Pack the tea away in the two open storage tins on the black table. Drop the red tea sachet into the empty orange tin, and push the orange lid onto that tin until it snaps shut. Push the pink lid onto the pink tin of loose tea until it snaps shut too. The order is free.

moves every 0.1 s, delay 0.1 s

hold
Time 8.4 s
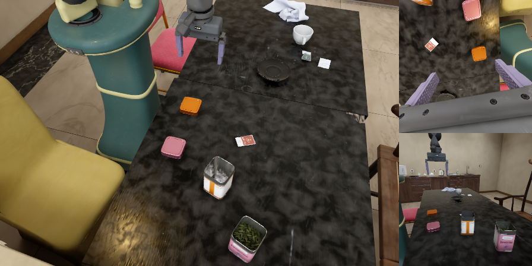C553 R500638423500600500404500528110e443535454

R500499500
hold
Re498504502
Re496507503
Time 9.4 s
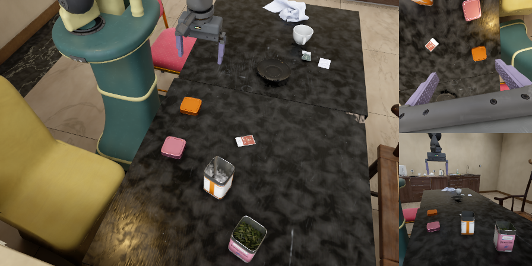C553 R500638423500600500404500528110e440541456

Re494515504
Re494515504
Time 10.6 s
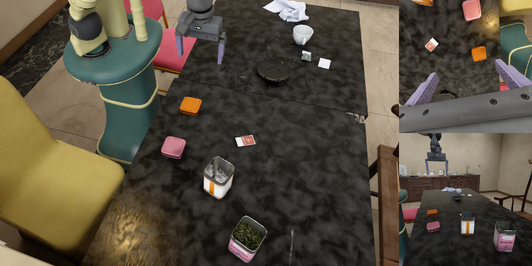C553 R500638423500600500404500528110e433563461

R500501500e499508500
Re500506501
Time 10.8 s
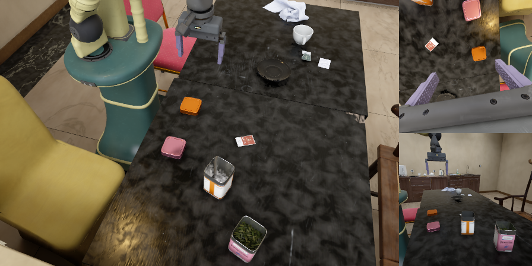C553 R500638423500600500404500528110e433565461

hold
hold
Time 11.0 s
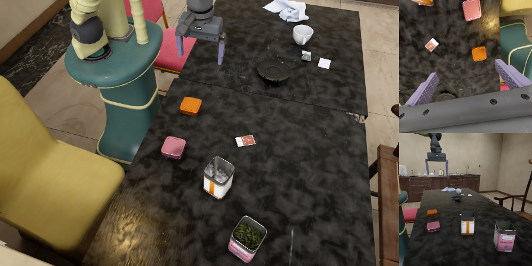C553 R500638423500600500404500528110e433566461

hold
hold
R507507497500497500460
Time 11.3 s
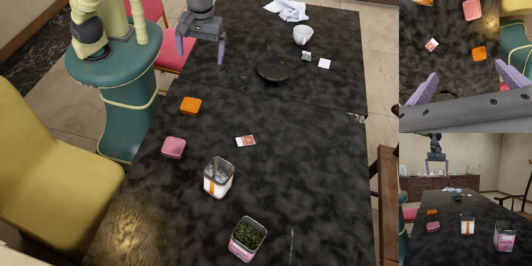C553 R500638423500600500404500528110e433566461

R514514495500494500460
R517518493500489500460
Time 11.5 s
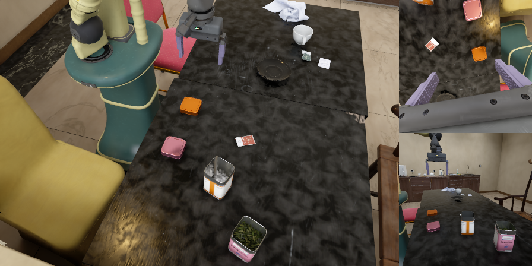C553 R501639423500600500403500526106e434567461

R517517492500484500477
R517517492500482500500
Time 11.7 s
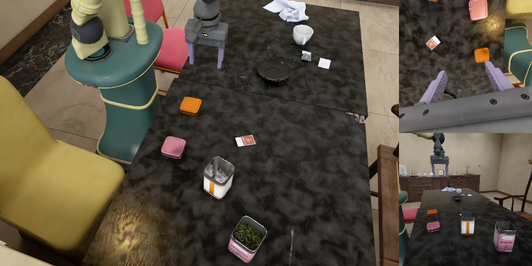C553 R505643421500600500402500518070e437569458

R518518493500481500500
R518518493500481499500
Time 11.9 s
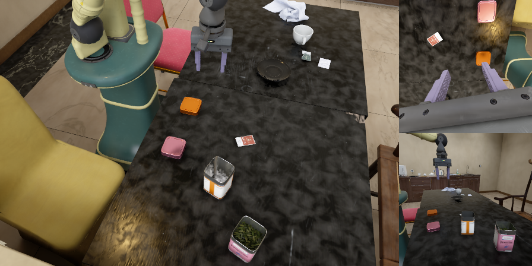C553 R508646419500600500400500505061e441572455

R517517493500481499500
R517517492500481500500
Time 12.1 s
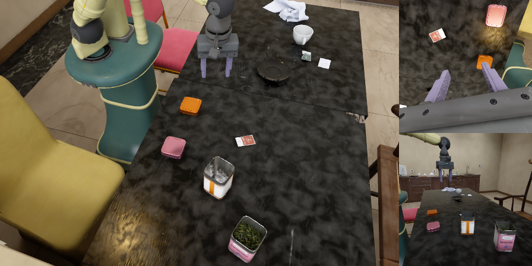C553 R513650418500600500401500490061e444575452

R517518492500482500500
R517518493500482500500
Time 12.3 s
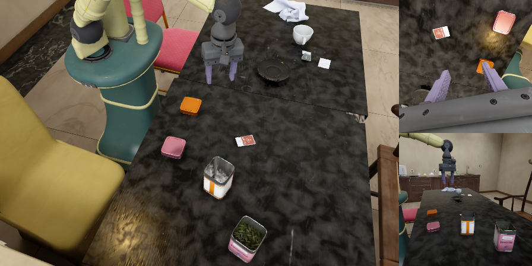C553 R516654416500600500403500475061e448579450

R517518493500481499500
R516519494500481499500
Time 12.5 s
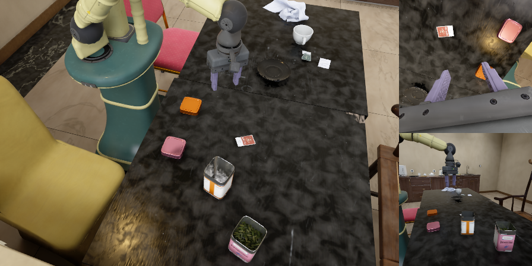C553 R520658414500600500407500462061e451583447

R516519493500482500500
R516519494500482500500
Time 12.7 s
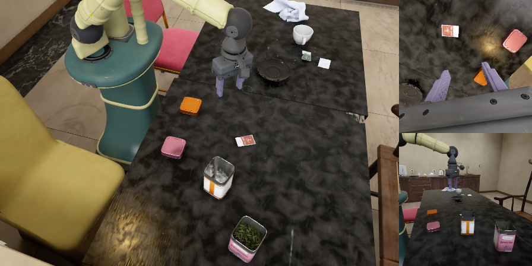C553 R524663413500600500414500449061e454587444

R515520494499481499500
R514520494499481499500
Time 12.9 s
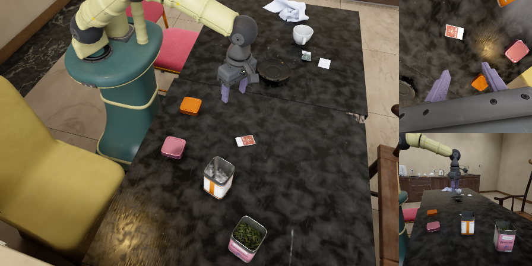C553 R527667411500600500422500438061e457592442

R514520494500482500500
R514521495500482500500
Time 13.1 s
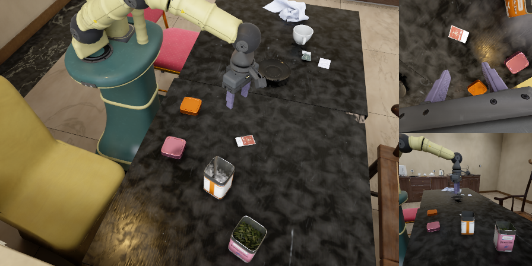C553 R530671410500600500432500427061e460596440

R513521495500481500500
R511521495500481500500
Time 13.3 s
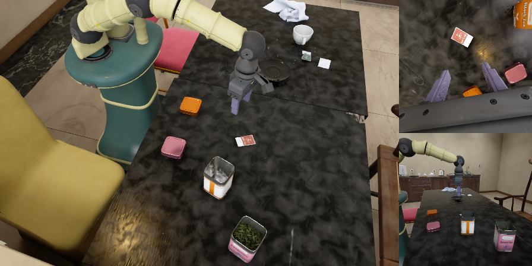C553 R534676409500600500443500418061e463601438

R511523495500481500500
R511523496500482499500
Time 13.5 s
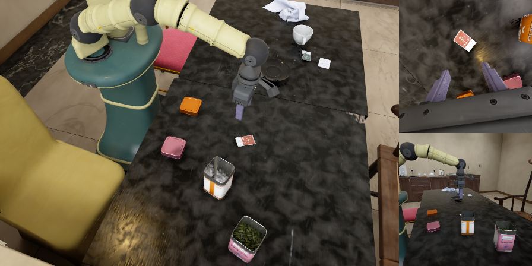C553 R536681408500600500456500410061e465606437

R510523496500482499500
R508523496500481500500
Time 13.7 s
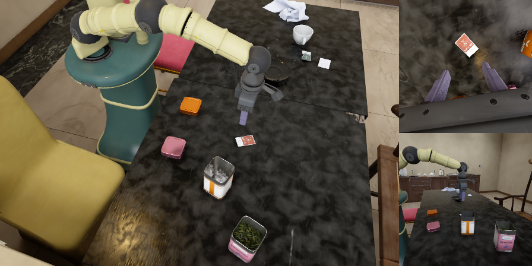C553 R539686407500600500469500405061e467611435

R507524497500481500500
R507524498500482499500
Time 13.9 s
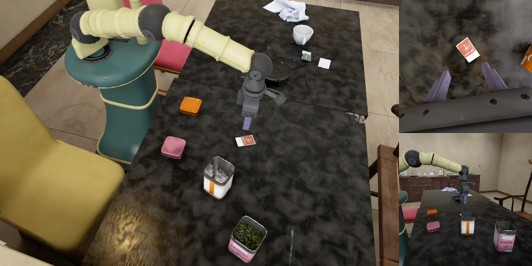C553 R540691406500600500483500401061e469616434

R506525498500482499500
R505525497500483500500
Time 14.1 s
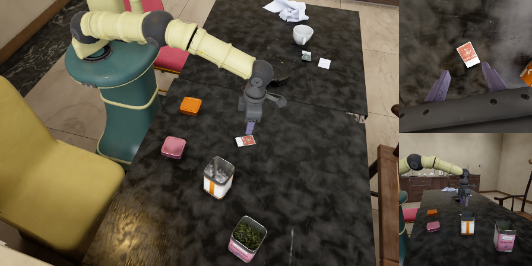C553 R542696405500600501497501400061e471621433

R505523498499486500500
R503521499499491500500
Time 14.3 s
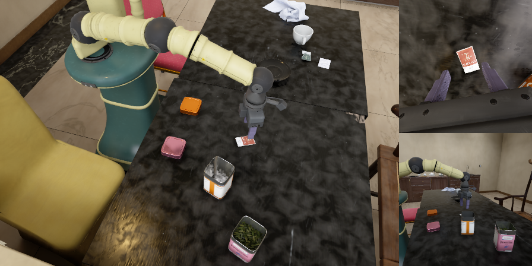C553 R543702405500600501510501401061e472626433

R502519500500495500500
R501511499
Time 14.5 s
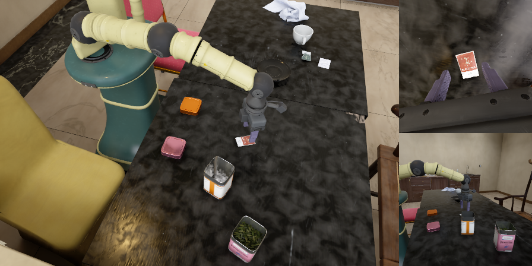C553 R544707404500600500518500402061e473629433

hold
R500499500
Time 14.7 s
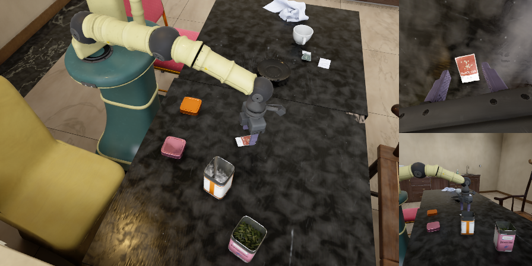C553 R544710404500600500520500402061e474632433

hold
hold
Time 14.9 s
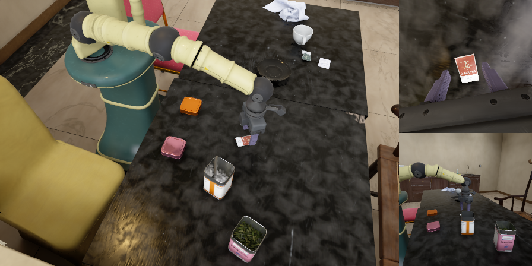C553 R544710404500600500520500402061e474632433

R500502500
R500504500
R500505500
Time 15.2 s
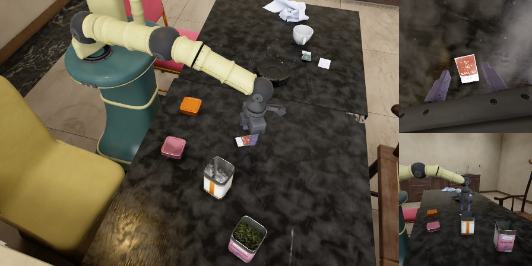C553 R544710404500600500520500402061e474632433

R500505500
R499505500
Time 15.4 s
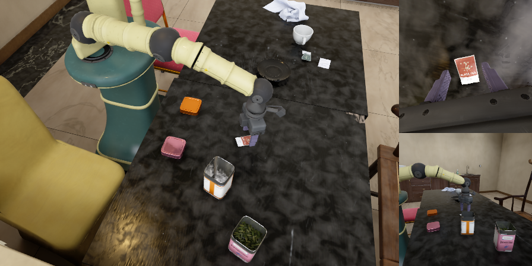C553 R544711404500600500520500402061e474633433

R500505499
R500505499
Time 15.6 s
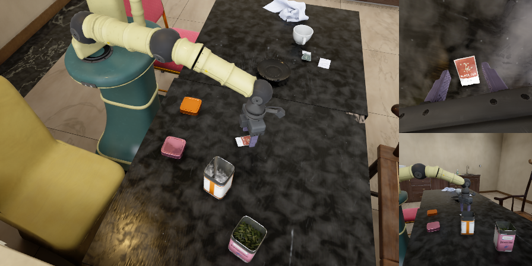C553 R544713404500600500520500402061e474633432

R500505500500499499500
R500505501
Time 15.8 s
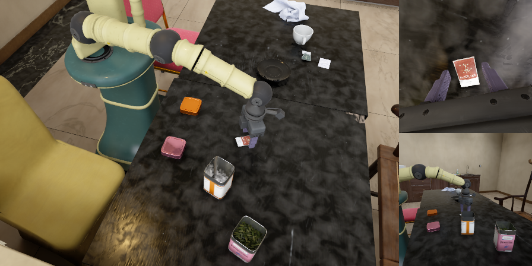C553 R544714404500600500520500402061e475634432

R500505500500500500500
R500505500
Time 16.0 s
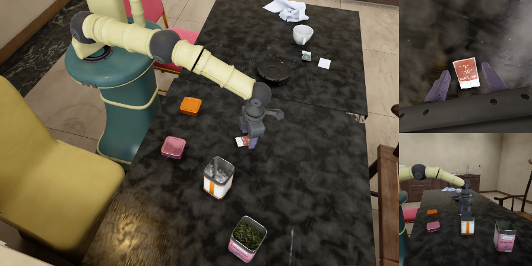C553 R544715404501600500520500402061e474634432

R500505500
R500505500
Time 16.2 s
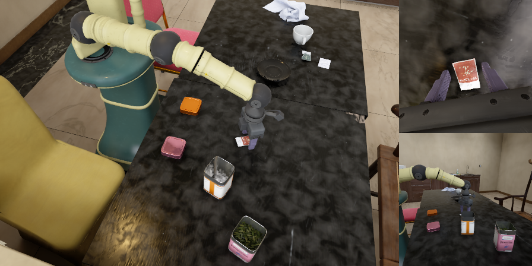C553 R544716404500600500520500402061e475635432

R500500500
hold
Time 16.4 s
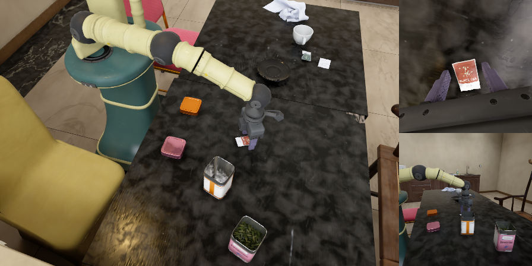C553 R544716404500600500520500402061e475636432

hold
hold
